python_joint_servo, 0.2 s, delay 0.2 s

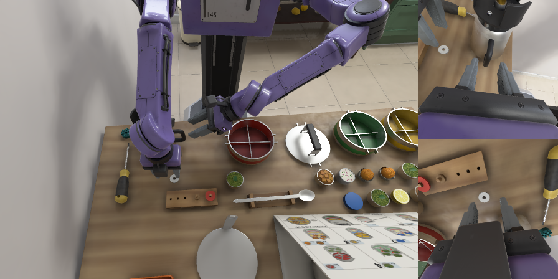R joints 114 -12 -9 50 36 -76 20, 661 -172 64, 2 0 -100, 4 -100 0, 46. L joints 100 22 66 89 132 32 -56, 524 -103 97, 5 -78 -63, -99 -10 4, 40. Torso joints 701. Base. Camera 896 -50 674, -50 -1 -87, -3 100 1
right.servo_j([1.991, -0.215, -0.152, 0.865, 0.622, -1.322, 0.356])
right.gripper.move(0.046)
left.servo_j([1.747, 0.383, 1.158, 1.559, 2.306, 0.553, -0.977])
left.gripper.move(0.040)
torso.move(0.701)
base.move(0.000, 0.000, 0.000)

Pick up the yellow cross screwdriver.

right.servo_j([2.053, -0.025, -0.192, 0.891, 0.573, -1.220, 0.079])
left.servo_j([1.605, 0.575, 1.487, 1.568, 2.573, 0.804, -0.779])
